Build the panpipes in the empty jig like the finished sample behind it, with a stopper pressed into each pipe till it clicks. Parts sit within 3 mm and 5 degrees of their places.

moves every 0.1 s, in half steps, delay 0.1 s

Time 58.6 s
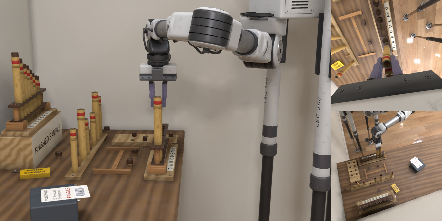C514 R493590616500600501600500494023e524523532

R500512500
R500504500
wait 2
R500502500500500500514
hold
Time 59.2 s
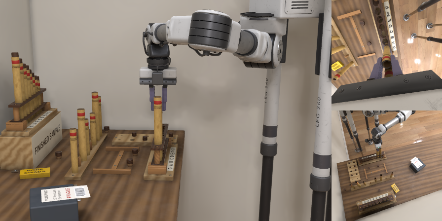C514 R493591616500600501600500494023e524523532

hold
hold
hold
hold
R500492500
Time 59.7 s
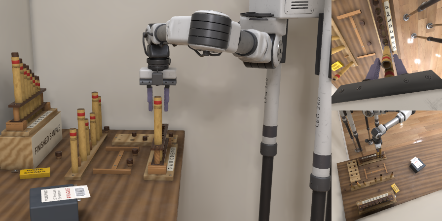C514 R493592616500600501600500494037e524524532

R500478500
R500466500
R500456502
R490460512500500500503
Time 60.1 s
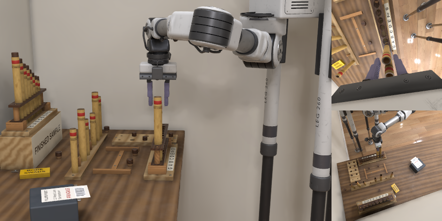C514 R493585617500600501600500494037e525521532

R472472531
R455486556
R439494574e416496565
R429500582
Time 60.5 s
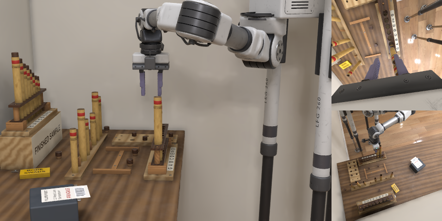C514 R484581627500600501600500494040e513518542

R429504584
R429504586
R427502586
R427504586
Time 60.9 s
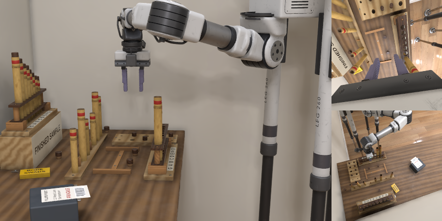C514 R468581646501600500600499494040e496518560

R427504584
R427504584
R427504584
R427504586
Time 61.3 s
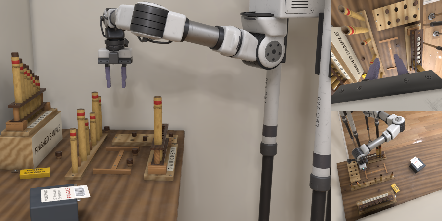C514 R452582664501600500600499494040e486521580

R427506586
R430508580
R438510570
R453512552
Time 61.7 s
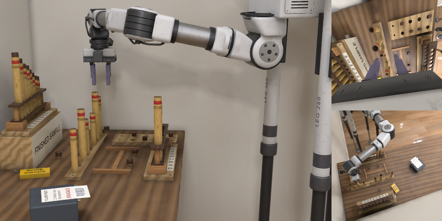C514 R438584681501600500600499494040e481525602

R472516529
R488514510
R496508501
hold
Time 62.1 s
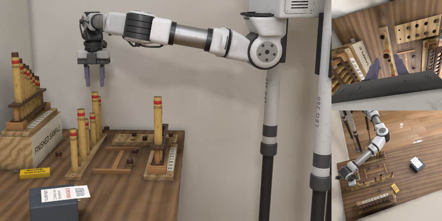C514 R434586685500600500600500494040e480527608

R500500500
hold
R500506500
R498516500
R498530500
